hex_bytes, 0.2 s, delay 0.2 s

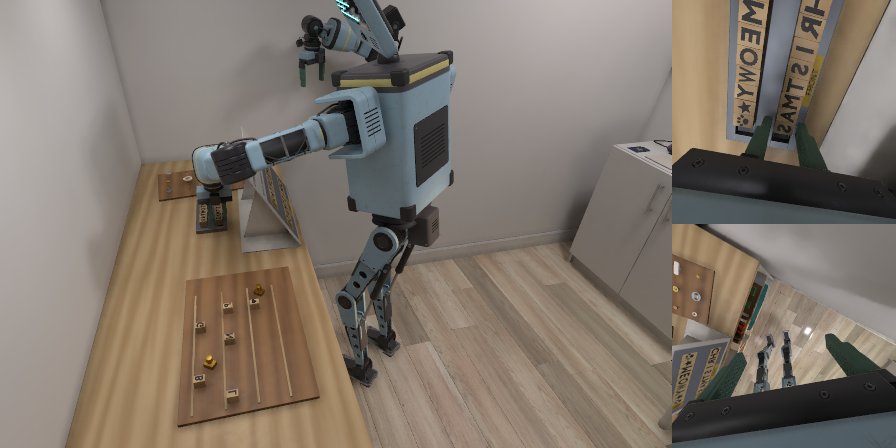R -86 493 1794, 0 100 0, 59 0 81, 110. L -391 820 1247, 0 100 -1, 97 0 24, 34. Base. Camera 849, 1 56 83, 100 -2 0

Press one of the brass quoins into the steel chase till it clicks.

8008008008008008000007FB800799800800800AC1800800800
